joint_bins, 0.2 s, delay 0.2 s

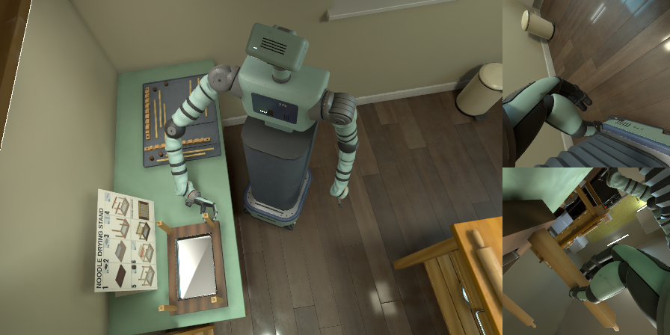R joints 47 43 -89 60 -132 -70 136, 507 -142 925, 81 57 8, -57 82 -6, 19, tips 13 19 106, 18 51 106, 3 50 110. L joints -12 16 -10 46 38 -68 148, 40 354 555, 5 -40 -92, 79 -55 28, 30, tips 13 -18 104, 17 -61 105, 3 -60 105. Torso joints 370. Base. Camera 754 250 2300, -36 -21 -91, -38 92 -6

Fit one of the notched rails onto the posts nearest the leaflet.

121 140 128 143 128 131 115 114 128 126 128 128 132 128 128 135 126 128 128 128 128 128 128 128 94 128 128 128 128 128 128 128 128 128 128 128 128 128
